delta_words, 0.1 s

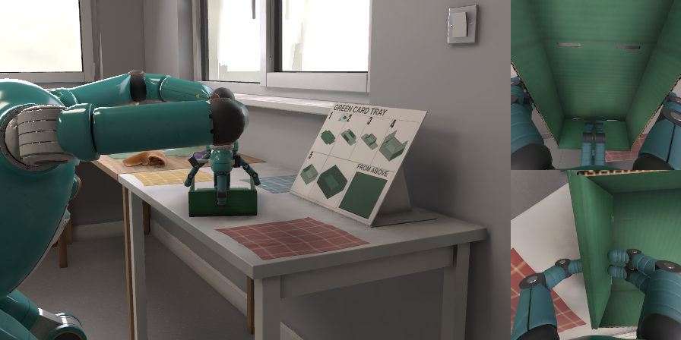R -86 342 1453, -1 100 -1, -5 0 100, 25, tips 0 -19 129, 12 23 130, -12 23 130. L -94 317 1606, -1 99 -14, 100 1 4, 126, tips 0 96 131, 12 -96 133, -12 -93 134. Base. Camera 365, 0 17 99, 100 1 0

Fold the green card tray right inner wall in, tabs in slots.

R down 1 near 1 close 2t500499500i500498499m500499500 L right 0t500498502i500503502m500503502 B500500500
